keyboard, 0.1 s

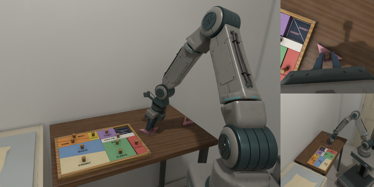R 59 522 889, -25 95 21, 65 0 76, 25. Base. Camera 554, 1 36 93, 100 -2 0

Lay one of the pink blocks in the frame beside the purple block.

> x25
